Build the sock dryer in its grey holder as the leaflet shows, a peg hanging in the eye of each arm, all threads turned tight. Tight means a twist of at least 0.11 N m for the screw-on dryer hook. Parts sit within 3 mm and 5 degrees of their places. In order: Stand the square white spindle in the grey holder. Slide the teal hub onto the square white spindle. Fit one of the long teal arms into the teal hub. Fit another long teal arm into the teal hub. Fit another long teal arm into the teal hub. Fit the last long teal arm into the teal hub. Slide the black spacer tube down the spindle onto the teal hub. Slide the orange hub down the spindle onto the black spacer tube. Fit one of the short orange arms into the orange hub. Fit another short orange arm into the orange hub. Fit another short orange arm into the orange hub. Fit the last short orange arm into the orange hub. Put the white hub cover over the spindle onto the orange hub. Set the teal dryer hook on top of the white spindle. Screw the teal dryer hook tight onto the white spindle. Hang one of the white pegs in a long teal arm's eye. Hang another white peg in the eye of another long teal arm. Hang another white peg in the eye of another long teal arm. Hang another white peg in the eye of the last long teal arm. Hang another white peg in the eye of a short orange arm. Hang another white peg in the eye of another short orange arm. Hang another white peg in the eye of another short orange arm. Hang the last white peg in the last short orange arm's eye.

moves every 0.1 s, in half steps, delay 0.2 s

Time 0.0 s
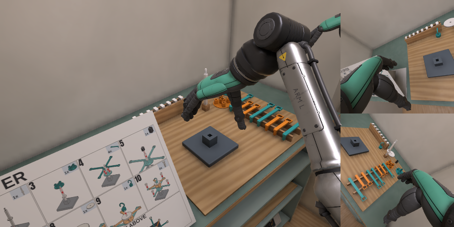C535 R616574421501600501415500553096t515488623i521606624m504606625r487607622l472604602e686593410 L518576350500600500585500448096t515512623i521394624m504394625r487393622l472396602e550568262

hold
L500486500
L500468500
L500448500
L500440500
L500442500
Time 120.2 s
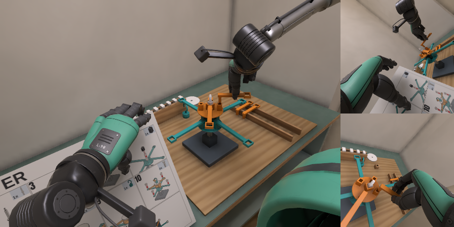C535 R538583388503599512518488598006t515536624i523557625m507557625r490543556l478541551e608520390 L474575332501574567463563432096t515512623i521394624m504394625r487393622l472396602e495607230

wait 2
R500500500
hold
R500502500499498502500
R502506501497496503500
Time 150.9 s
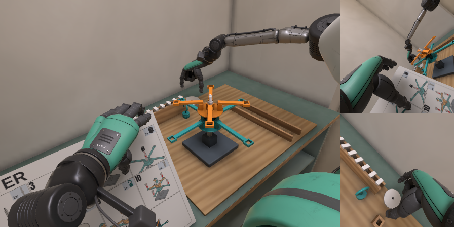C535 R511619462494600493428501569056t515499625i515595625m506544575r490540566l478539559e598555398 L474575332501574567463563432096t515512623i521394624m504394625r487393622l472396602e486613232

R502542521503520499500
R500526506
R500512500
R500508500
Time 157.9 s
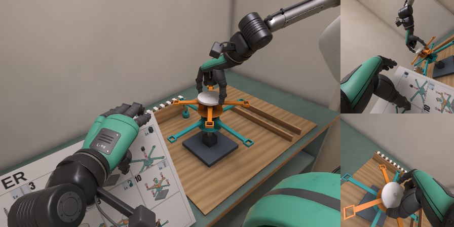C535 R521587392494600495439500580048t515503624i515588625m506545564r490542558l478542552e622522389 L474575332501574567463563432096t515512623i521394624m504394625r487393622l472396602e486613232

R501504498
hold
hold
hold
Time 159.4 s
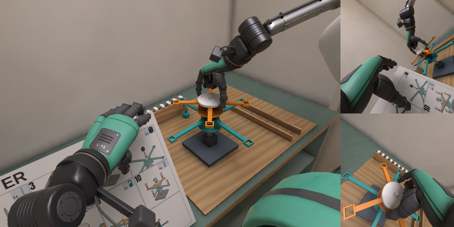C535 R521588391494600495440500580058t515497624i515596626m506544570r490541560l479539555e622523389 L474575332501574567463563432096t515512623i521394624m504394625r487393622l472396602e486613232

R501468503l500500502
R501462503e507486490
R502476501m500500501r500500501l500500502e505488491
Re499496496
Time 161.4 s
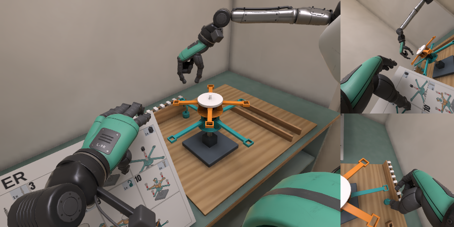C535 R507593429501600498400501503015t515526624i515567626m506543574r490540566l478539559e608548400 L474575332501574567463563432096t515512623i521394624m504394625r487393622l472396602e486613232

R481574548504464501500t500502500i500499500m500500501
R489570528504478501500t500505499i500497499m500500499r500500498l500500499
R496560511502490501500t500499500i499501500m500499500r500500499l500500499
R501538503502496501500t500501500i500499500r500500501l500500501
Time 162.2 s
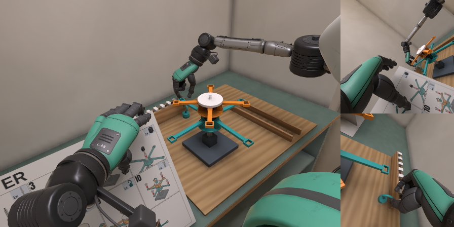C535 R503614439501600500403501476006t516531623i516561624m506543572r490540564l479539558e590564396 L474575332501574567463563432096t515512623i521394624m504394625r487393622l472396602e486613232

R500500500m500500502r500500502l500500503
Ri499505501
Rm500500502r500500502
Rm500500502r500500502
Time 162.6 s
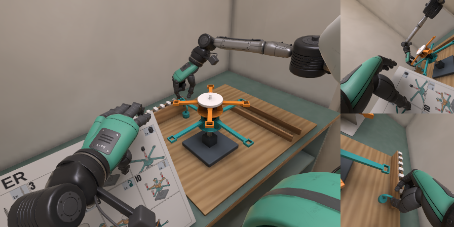C535 R503614439501600500403501476010t515529624i515565625m506543573r490540564l479539559e590564396 L474575332501574567463563432096t515512623i521394624m504394625r487393622l472396602e486613232

R501510498500502500500
R501524496499506502500
R503534497497508501500
R503530499e510506503
R501520498
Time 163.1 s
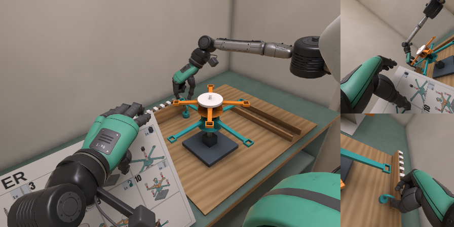C535 R503617439500600500402500479011t515528624i515565625m507543574r490540566l479539559e592566397 L474575332501574567463563432096t515512623i521394624m504394625r487393622l472396602e486613232

hold
hold
hold
hold
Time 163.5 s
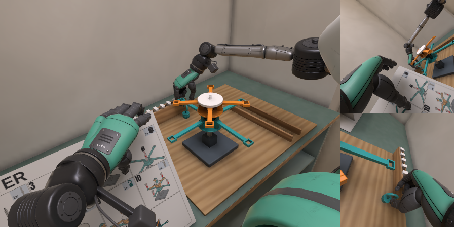C535 R503621439500600499402500480011t515528624i515565625m507543574r490540566l479539559e592566397 L474575332501574567463563432096t515512623i521394624m504394625r487393622l472396602e486613232

hold
Rt500504500i500497500
Rt500505500i500496500
hold
Rt500504500i500496500
Rt500504500i500496500
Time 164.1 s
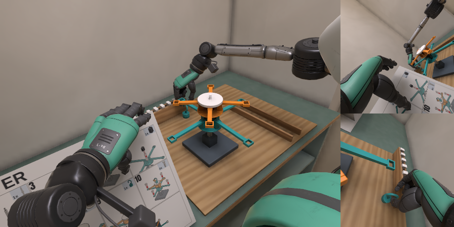C535 R503621439500600499402500480006t515532624i515563625m507543574r490540566l479539559e592566397 L474575332501574567463563432096t515512623i521394624m504394625r487393622l472396602e486613232

Rt500504500i500496500
Rt500504500i500496500
Rt500504500i500496500
Rt500504500i500496500
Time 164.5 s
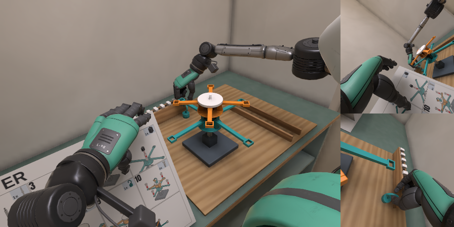C535 R503621439500600499402500480000t515536624i516558625m507543574r490540566l479539559e592566397 L474575332501574567463563432096t515512623i521394624m504394625r487393622l472396602e486613232

Rt500501500i500499500
Rt501504498i501495498m500500499r500500499
Rt501509496i501491496m500500497r500500497l500500498
R500494500t501511496i502489496l501500497
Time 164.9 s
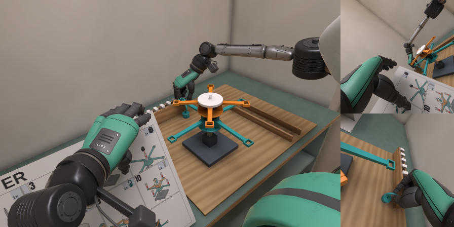C535 R503621439500600499402500480000t515538625i516556626m507543574r490540566l479539559e592566397 L474575332501574567463563432096t515512623i521394624m504394625r487393622l472396602e486613232

R500474500m500500497r500500497
R500450500m500500497r500500497l501501497
R500428500m500500497r500500497
R501416498m500500497r500500497l500500498
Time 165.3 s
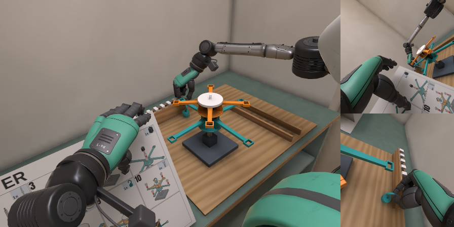C535 R503616439500600499402500480000t515539624i516555625m507543571r490540562l479539556e592564397 L474575332501574567463563432096t515512623i521394624m504394625r487393622l472396602e486613232

R503408490m500500497r500500497l500500498
R509406480e522450503
R515404461m500500497r500501497l500501498e542444507
R521406446e554448509
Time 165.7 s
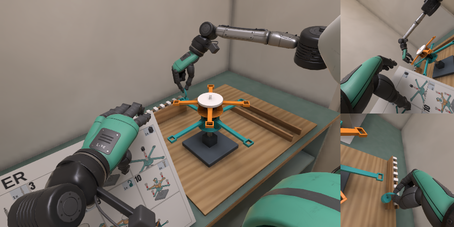C535 R503599437500600500402500480000t515539624i516555625m507543567r490540559l479540553e594556397 L474575332501574567463563432096t515512623i521394624m504394625r487393622l472396602e486613232

R525406434m500500497l500501498e557448505
R526410431
R528414425m500501498r499501499l500501499
R530422419
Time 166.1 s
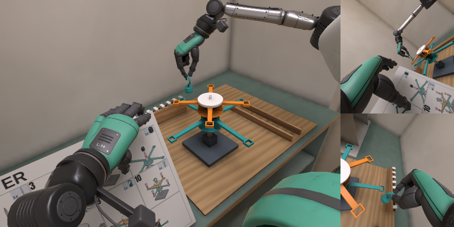C535 R508580425500600500402500480000t515539624i516555625m507544564r490541557l478541551e605545398 L474575332501574567463563432096t515512623i521394624m504394625r487393622l472396602e486613232

R532432412e552462493
R536446406t502510497r500502499e555468492
R538460401e553472492
R537472403e547478492
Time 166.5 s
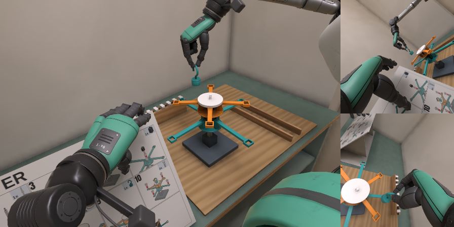C535 R514566408500600500402500480000t515539624i516555625m507545563r490542556l478542551e616538397 L474575332501574567463563432096t515512623i521394624m504394625r487393622l472396602e486613232

R529488421e538486493
R521502446e526494496
R510510474
R502510492
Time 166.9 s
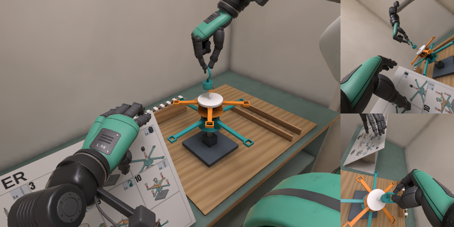C535 R521563392500600500402500480000t515539624i516555625m507545563r490543556l478542551e624535396 L474575332501574567463563432096t515512623i521394624m504394625r487393622l472396602e486613232

R500508500
R500506500
hold
R500500500
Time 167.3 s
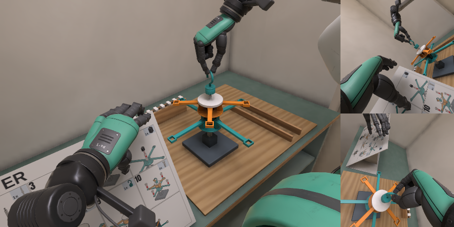C535 R521565391500600500402500480000t515539624i516555625m507545563r490543556l478542551e625535396 L474575332501574567463563432096t515512623i521394624m504394625r487393622l472396602e486613232

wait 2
R503504499501508503500
R504510499503516505500
R504512499503514505500
R502512501501508503500
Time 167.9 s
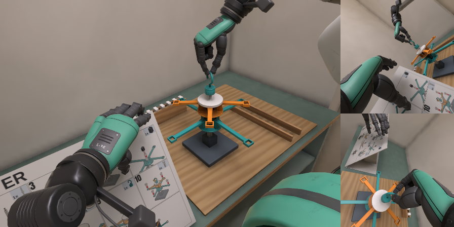C535 R521566391499600501401499485000t515539624i516555625m507545563r490543556l478542551e627535396 L474575332501574567463563432096t515512623i521394624m504394625r487393622l472396602e486613232

R500510500
R500508500
hold
hold
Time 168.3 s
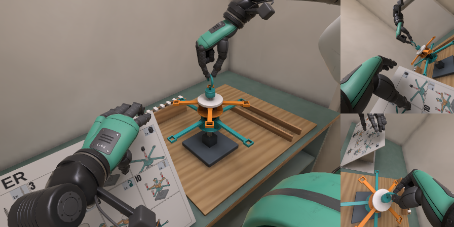C535 R521568391498600501401498489000t515539624i516555625m507545563r490543556l478542551e628536396 L474575332501574567463563432096t515512623i521394624m504394625r487393622l472396602e486613232

hold
R502502501
R502506501499502502500
R502506501499514502500
R500502500500534500500
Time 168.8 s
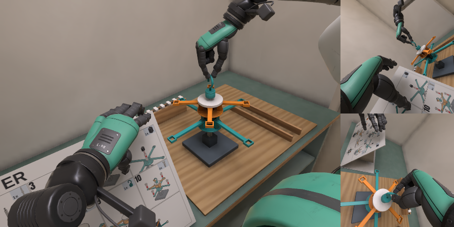C535 R521569391498600501401498489000t515539624i516555625m507545563r490543556l478542551e629536396 L474575332501574567463563432096t515512623i521394624m504394625r487393622l472396602e486613232

R501500498502562501500e505454477
R499500496502586501500
R499500496502600501500
R498502499500604500500e457430457
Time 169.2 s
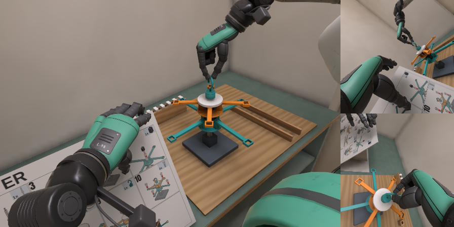C535 R522569391498600502402497519000t514539624i517555625m507545563r490543556l478542551e630529392 L474575333501574567463563432096t515512623i521394624m504394625r487393622l472396602e486613232

R497500501500604500500
R497500501503604499500e423436446
R498500499503604499500
R498500499503598499500e410458446
